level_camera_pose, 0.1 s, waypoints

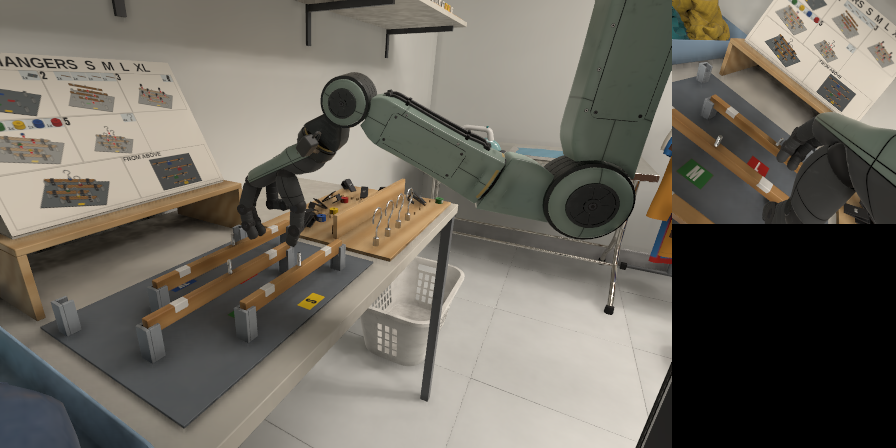R -106 247 605, -4 100 -1, -89 -3 46, 55, tips 19 19 148, 31 93 150, 8 93 149, -13 48 80. Base. Camera 346, 1 36 93, 100 -2 0
R473562401496600499411497546055t500500500i500500500m500500500r500500500 B500500500

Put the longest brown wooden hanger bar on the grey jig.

R484559420497600499403498524055i500501500 B500500499
